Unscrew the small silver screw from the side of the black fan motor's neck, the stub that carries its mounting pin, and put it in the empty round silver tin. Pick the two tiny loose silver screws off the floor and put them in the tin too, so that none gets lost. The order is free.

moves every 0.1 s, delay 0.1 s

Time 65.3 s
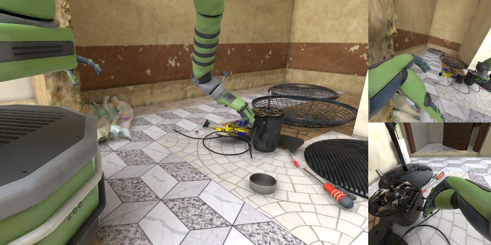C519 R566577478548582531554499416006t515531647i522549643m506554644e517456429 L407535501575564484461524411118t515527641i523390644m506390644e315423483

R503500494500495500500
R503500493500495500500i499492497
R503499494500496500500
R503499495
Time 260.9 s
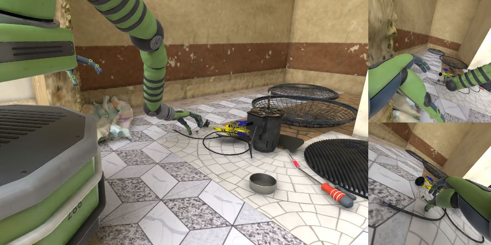C519 R511608531537590521579457544044t517547645i523606643m506606644e477495446 L407535501575564484461524411118t515527641i523390644m506390644e315423483

Rt501499500i500503500m500491499
Rt501495500m500481499
Rm501484501
Rt500495501m501483499
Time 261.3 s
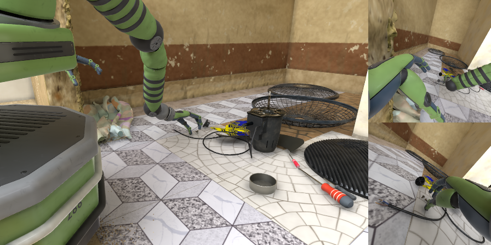C519 R511608531537590521579457544039t518549645i523608643m506597643e477496446 L407535501575564484461524411118t515527641i523390644m506390644e315423483

Rt499496501m499482496
Rt501512498m498482495
Rt505536488m498483494
Rm499483493
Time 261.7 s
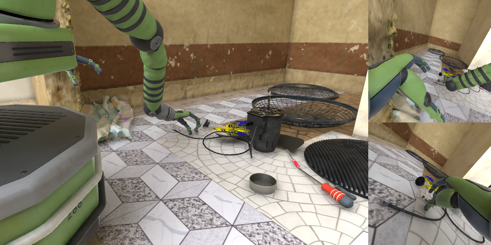C519 R511609531537591521579458544023t518552644i523609643m505571640e477496446 L407535501575564484461524411118t515527641i523390644m506390644e315423483

Rt506532485m500484492
Rt502511494m500485491
Rt501501499m500486490
Rt499495503m500487490
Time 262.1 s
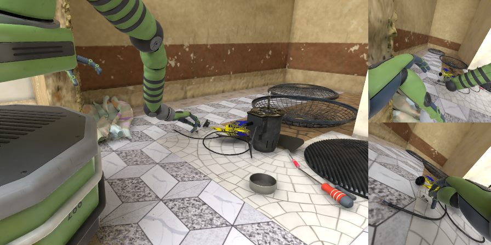C519 R511609531537591520579458544000t524588630i523609643m505553631e477496446 L407535501575564484461524411118t515527641i523390644m506390644e315423483

Rm500488489
Rm500489488
Rm500490488
Rm500490495
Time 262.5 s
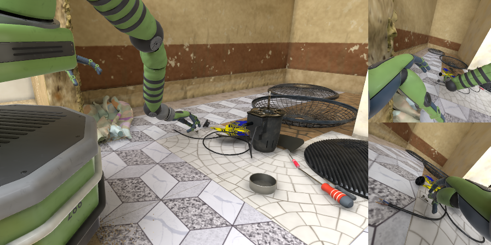C519 R511609531537591520579458544000t523584633i523609643m505535615e477496446 L407535501575564484461524411118t515527641i523390644m506390644e315423483

Rm500492487
Rm500492487
Rm500493486
Rm500495487
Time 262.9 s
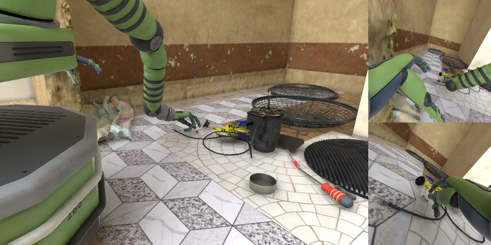C519 R511609531537591521579458544000t523583633i523609643m505525600e477496446 L407535501575564484461524411118t515527641i523390644m506390644e315423483

Rm500497489
Rm500500491
Rm500502494
Rm500503495
